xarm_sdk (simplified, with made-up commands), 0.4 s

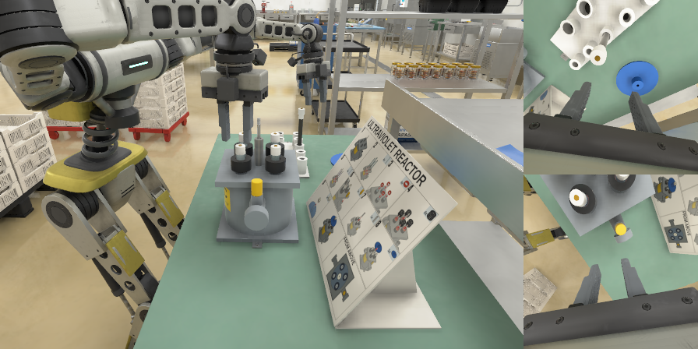R 418 -152 294, 0 0 -100, 100 1 0, 32. L 488 414 226, 16 -13 -98, 60 80 -1, 59. Base. Camera 641 -725 523, -26 85 -45, 96 29 1
right.set_servo_cartesian([418.3, -151.9, 294.4, -180.0, -0.3, 90.6])
right.set_gripper_position(250)
left.set_servo_cartesian([487.7, 413.7, 226.0, -179.7, 12.1, 143.3])
left.set_gripper_position(453)
base.move(0.0, 0.0, 0.0)

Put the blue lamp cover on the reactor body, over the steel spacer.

right.set_servo_cartesian([420.3, -268.2, 321.7, -180.0, 0.1, 78.4])
left.set_servo_cartesian([591.1, 434.2, 158.0, -180.0, 20.9, 177.2])
